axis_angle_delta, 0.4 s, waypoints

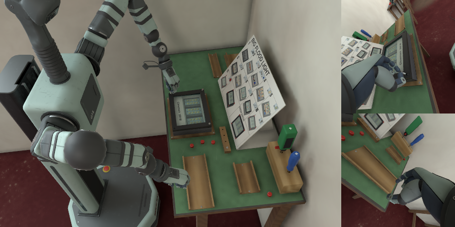R 445 -200 891, 0 1 -100, 99 12 0, 23, tips 12 14 104, 13 64 105, 5 37 62, -9 34 55. L 368 289 854, -3 -4 -100, -64 77 -1, 0, tips 15 -32 90, 15 -49 91, 5 -37 57, -8 -35 51. Base. Camera 536 -674 1869, -12 63 -77, 99 9 -8

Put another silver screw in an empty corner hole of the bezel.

right position: 0.0 0.0 0.0; gripper: 2.4; thumb: 0.1 0.0 0.0; index: 0.0 0.0 0.0; middle: 0.0 0.0 0.0; ring: 0.0 0.0 0.0
left position: -0.3 -0.1 -0.1; rotation: 0.89 0.45 -0.01 0.9; thumb: 0.1 -0.2 -0.1; index: 0.0 0.2 -0.1; middle: 0.0 0.0 -0.1; ring: 0.0 0.0 -0.1
base: 0.0 0.0 0.0
